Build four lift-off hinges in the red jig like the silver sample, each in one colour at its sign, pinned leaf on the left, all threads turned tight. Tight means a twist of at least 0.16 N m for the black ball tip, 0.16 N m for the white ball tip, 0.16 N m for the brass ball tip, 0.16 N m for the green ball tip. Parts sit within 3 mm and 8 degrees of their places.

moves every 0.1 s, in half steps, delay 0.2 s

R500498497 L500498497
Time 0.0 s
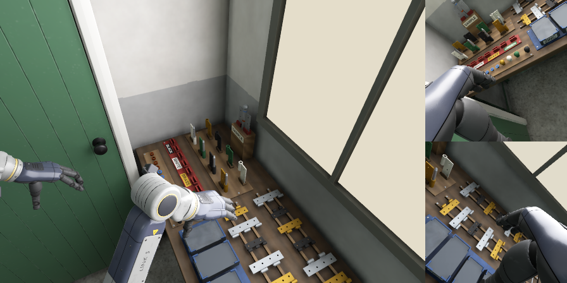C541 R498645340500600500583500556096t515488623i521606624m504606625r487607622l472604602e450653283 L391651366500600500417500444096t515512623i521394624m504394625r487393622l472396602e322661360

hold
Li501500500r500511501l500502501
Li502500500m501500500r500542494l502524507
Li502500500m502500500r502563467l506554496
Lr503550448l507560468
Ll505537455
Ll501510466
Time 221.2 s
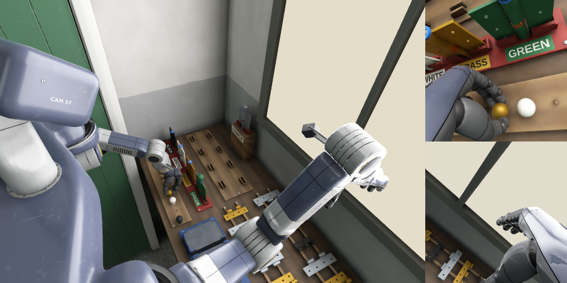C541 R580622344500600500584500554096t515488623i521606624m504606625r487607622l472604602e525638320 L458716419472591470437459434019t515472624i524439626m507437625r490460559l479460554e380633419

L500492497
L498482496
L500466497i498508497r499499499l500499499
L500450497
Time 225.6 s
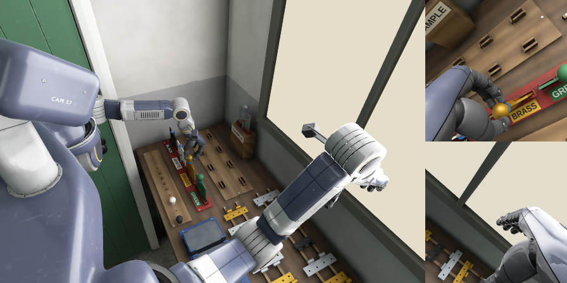C541 R580622344500600500584500554096t515488623i521606624m504606625r487607622l472604602e525638320 L480689443459591494410459487019t517472624i524439626m506438625r490457556l478458551e401622433

L496498489500614500500e522500504
L496500489500614500500e522500504
L493500490500614500500e524498505
L490498493500614500500e524496505
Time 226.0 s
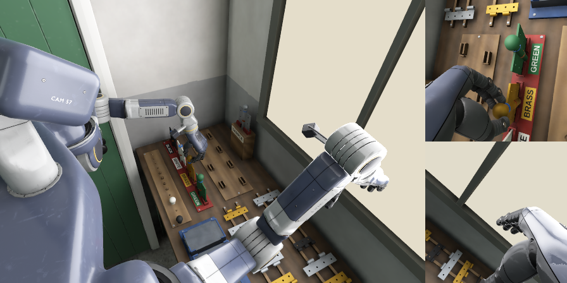C541 R580623344500600500584500554096t515488623i521606624m504606625r487607622l472604602e525638320 L480689442469591527431459559019t516472624i524439626m506438625r490457556l478458551e404622434

L489500494500616500500e524492505
L490500497500612500500e524490505
L491500498500596500500e519490504
L493500500497574500500t499489497i499506498m500504498e515492504
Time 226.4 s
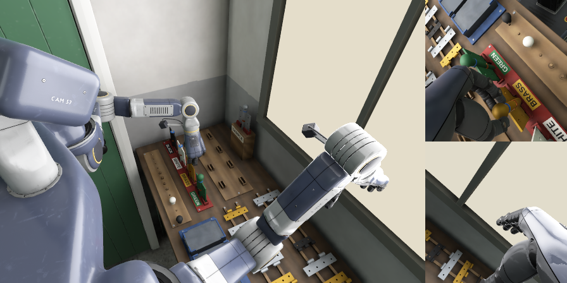C541 R580622344500600500584500554096t515488623i521606624m504606625r487607622l472604602e525638320 L479689442499591541497459591019t516472624i524439626m506438625r490457556l478458551e408620435

L496500499499542502500t500496499i500502499m500502499
L498500499500510500500t500501500i500499500m500499500
L502500497500474500500t500502500i500498500m500498500
L504500498500442500500t500503500i500497500m500497500
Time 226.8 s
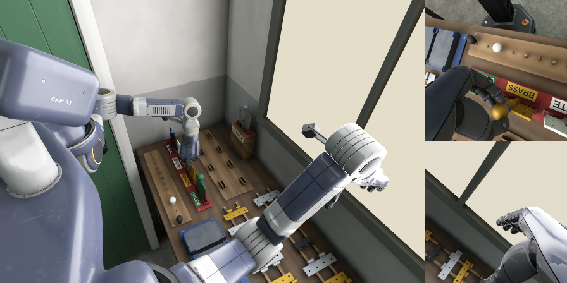C541 R580622344500600500584500554096t515488623i521606624m504606625r487607622l472604602e525638320 L479690442508591540518459590021t516473624i525438626m506437625r490457556l478458551e410618435

L507500498500414500500t500504500i500496500m500496500e492510497
L508498499501394498500t500504500i499492500m500495500r500502504l501502502
L507498500501388498500t499501500i499494500l501503503e485508496
L506498502500386500500i499497499r500502507l500502505
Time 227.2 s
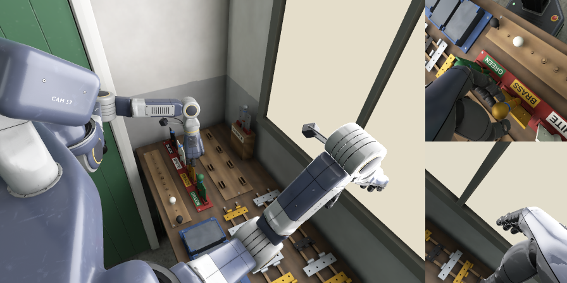C541 R580622344500600500584500554096t515488623i521606624m504606625r487607622l472604602e525638320 L480690442485591538467459585030t516477624i524433626m506433625r490458556l478459552e407621434

L505496504500386500500r500500504e482502497
L505498504500386500500t500499500i500501500r500500502l500500503
L504498505500386500500r500500502
L501498506501386498500l501500502e485498496
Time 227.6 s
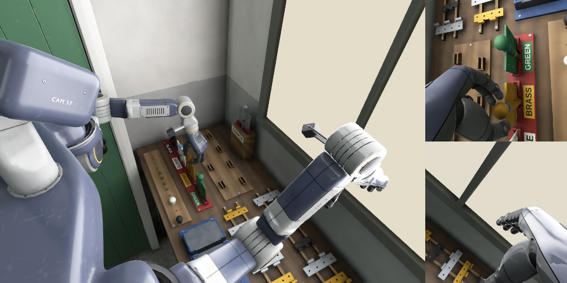C541 R580622344500600500584500554096t515488623i521606624m504606625r487607622l472604602e525638320 L480690443460591509411459522032t515477624i523430625m506431625r490459563l478461557e403622433

L498498506501386498500r500500502
L496498505500386500500r500500502l500500502
L495498504500386500500e498504499
L495498504500386500500l500500501
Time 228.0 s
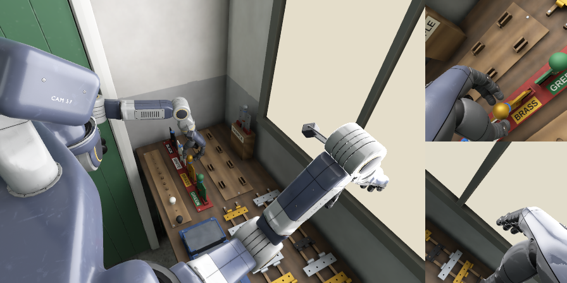C541 R580622344500600500584500554096t515488623i521606624m504606625r487607622l472604602e525638320 L480690443465591480420459456031t515476624i524430626m506431625r490459565l479461559e399623432

L492498504500386500500e506510499
L492498501500386500500e513514500
L491498498500386500500
L491498496500386500500e521522499
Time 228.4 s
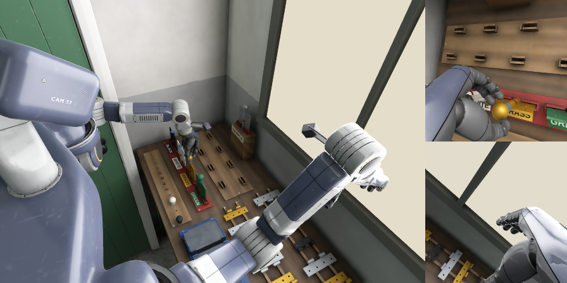C541 R580622344500600500584500554096t515488623i521606624m504606625r487607622l472604602e525638320 L480690444492591460481459411031t515476624i524430626m506431625r490459566l479461560e400625432

L491500496500386500500e526520499
L492498494500390500500t500496500i500505500m500504500
L492500494499406502500t500495500i500506500m500505500
L495500494500428503500i500506500m500505500
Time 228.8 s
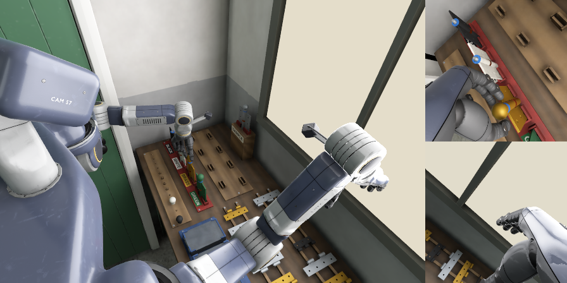C541 R580622344500600500584500554096t515488623i521606624m504606625r487607622l472604602e525638320 L479689444527591469560459432027t515474624i524433626m506433625r490459566l479461560e403630431

L498498496502458501500t500501500i500506500m500505500
L500498497500484500500t500501500i500506500m500505500
Lt500497499i500502499m500501499
Lt501489498i499503499m500501499r500500499l500500499
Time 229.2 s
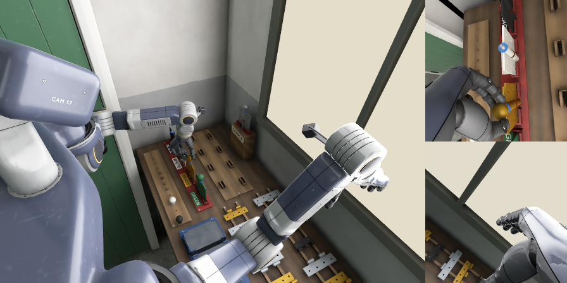C541 R580622344500600500584500554096t515488623i521606624m504606625r487607622l472604602e525638320 L479690444534591477577460450022t515475625i524439626m506438626r490459566l479461560e406634430

Lt502484496i499504498m500503498r500500497l501500497
Lt502484496i499507497m500506497
L500498497501504498500i499509497m500507497r500500497l501499497e500492503
L500498500501528498500r500500497l501499497e494484505
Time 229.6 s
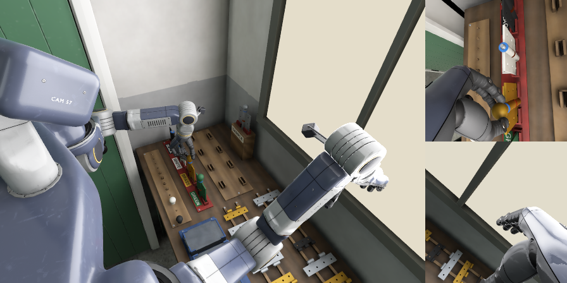C541 R580622344500600500584500554096t515488623i521606624m504606625r487607622l472604602e525638320 L479690443534591477576459450019t515471624i524438625m506437625r490459563l479461557e406634430

L502498501500558500500
L506498502500586500500r500500497l500500498e487474508
L506498502501604498500
L507498500501612498500r500499497l500500498e484472505
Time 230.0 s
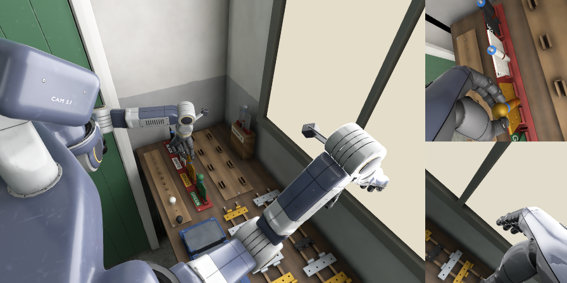C541 R580622344500600500584500554096t515488623i521606624m504606625r487607622l472604602e525638320 L479690444519591464543459420019t515472624i524438625m506437625r490459560l479460554e403630431

L508498499502614501500
L508498496502614501500e494476505
L508498493500614500500t500486496r499499498l500499499e495482504
L506498492501614498500e498484503
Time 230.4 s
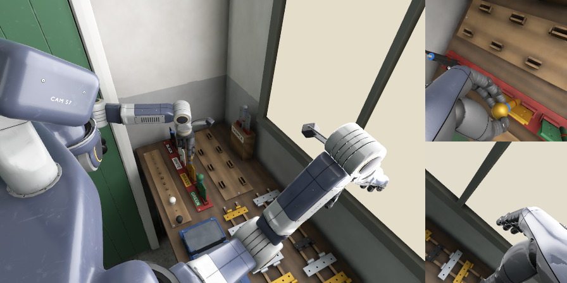C541 R580622344500600500584500554096t515488623i521606624m504606625r487607622l472604602e525638320 L480690444490591460477459412019t516472624i524438625m506437625r491459557l479460552e400624432

L504498491501614498500e502486504
L504498488500614500500r500499499l500499499
L504498488500614500500
L501498488501614498500e515500504
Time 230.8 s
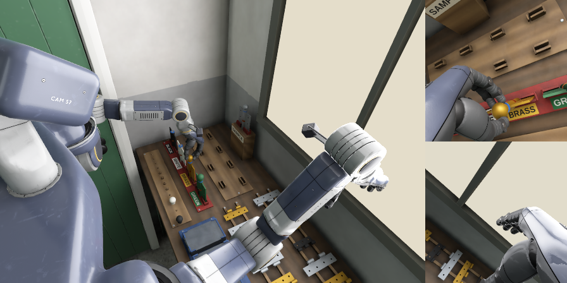C541 R580622344500600500584500554096t515488623i521606624m504606625r487607622l472604602e525638320 L480690443463591481419459459019t515472624i524438625m506437625r490458556l478459551e400621433

L498498489501614498500e516496505
L497498488500614500500e524500505
L494498488500616500500e526502505
L493498490498616499500e524496505
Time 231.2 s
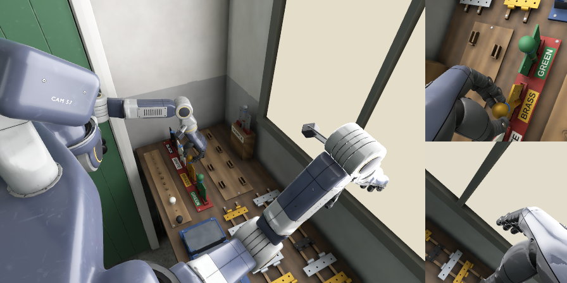C541 R580622344500600500584500554096t515488623i521606624m504606625r487607622l472604602e525638320 L480690443462591515416459534019t515472624i524438625m506437625r490457556l478458551e403621434

L493498492498614499500e524494505
L492498494500614500500e526494505
L491498496500612500500e524490505
L491498496500596500500e519490504
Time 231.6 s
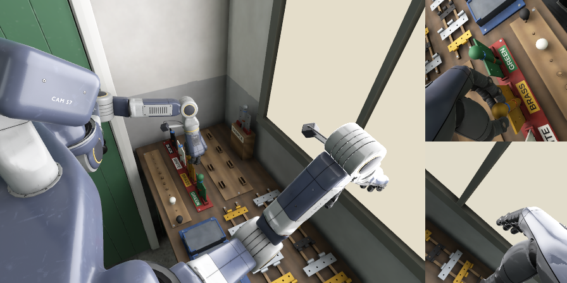C541 R580622344500600500584500554096t515488623i521606624m504606625r487607622l472604602e525638320 L480690442491591540480459589019t515472624i524438625m506437625r490457556l478458551e408620435

L492498497500574500500t500489497i498506498m500505498e515492504
L497498498500542500500t500496499i499502499m500502499
L500498497500510500500t500501500i500499500m500499500
L502498497500474500500t500502500i501498500m500498500
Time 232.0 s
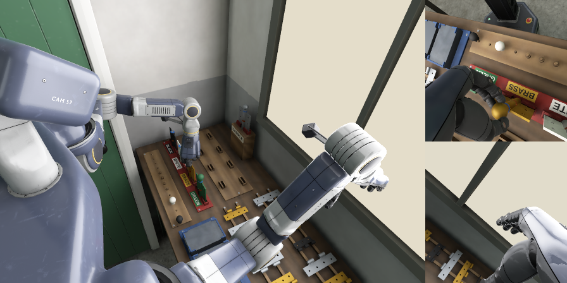C541 R580622344500600500584500554096t515488623i521606624m504606625r487607622l472604602e525638320 L479690442509591539521459589021t515473624i524437625m506437625r490457556l478458551e410618435

L505498496500442500500t500503500i500497500m500497500
L507498498500412500500t500504500i500496500m500496500e492510497
L506498499500394500500t500503500
L507498500500388500500t500501500i500496500m500497500r500501502l500501501e485508496
